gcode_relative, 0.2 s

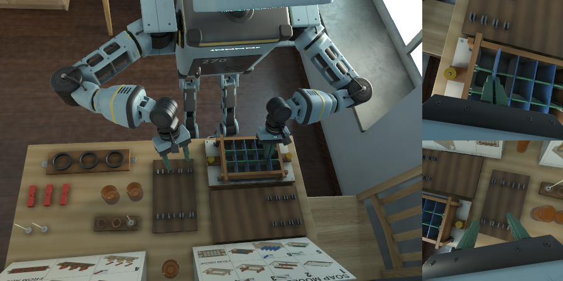R 462 -235 961, 40 15 -91, 35 -94 0, 60. L 442 123 869, 41 -3 -91, -8 -100 0, 2. Base. Camera 861 -299 1914, -43 18 -88, 18 98 11

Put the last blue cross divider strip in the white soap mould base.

T2 G91 G1 X0.1 Y0.0 Z-4.1 A0.0 B0.0 C0.0 S0.4
